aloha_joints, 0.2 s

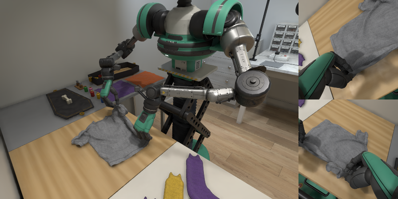R joints 9 54 -26 124 52 -72 44, 361 -166 858, -35 29 -89, 94 11 -34, 0, tips 15 43 122, 20 56 124, 4 55 124, -12 53 122, -27 54 109. L joints 50 43 -79 113 39 -73 72, 375 71 804, -34 -8 -94, -94 4 33, 0, tips 17 -43 123, 21 -57 126, 4 -55 125, -12 -50 121, -28 -52 109. Torso joints 304. Base. Camera 770 536 1330, -59 -64 -50, -72 70 -5
[0.881, 0.759, -1.379, 1.979, 0.684, -1.277, 1.251, 0.00, 0.017, -0.043, 0.123, 0.021, -0.057, 0.126, 0.004, -0.055, 0.125, -0.012, -0.050, 0.121, -0.028, -0.052, 0.109, 0.155, 0.939, -0.448, 2.164, 0.906, -1.261, 0.772, 0.00, 0.015, 0.043, 0.122, 0.020, 0.056, 0.124, 0.004, 0.055, 0.124, -0.012, 0.053, 0.122, -0.027, 0.054, 0.109, 0.304, 0.000, 0.000, 0.000]

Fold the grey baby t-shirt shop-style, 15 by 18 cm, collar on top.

[0.895, 0.744, -1.367, 1.945, 0.741, -1.288, 1.218, 0.00, 0.017, -0.057, 0.116, 0.020, -0.045, 0.122, 0.004, -0.051, 0.123, -0.012, -0.051, 0.121, -0.028, -0.052, 0.109, 0.197, 0.910, -0.456, 2.122, 0.931, -1.299, 0.780, 0.00, 0.017, 0.055, 0.117, 0.020, 0.047, 0.121, 0.004, 0.054, 0.123, -0.012, 0.053, 0.122, -0.027, 0.054, 0.109, 0.304, 0.000, 0.000, 0.000]
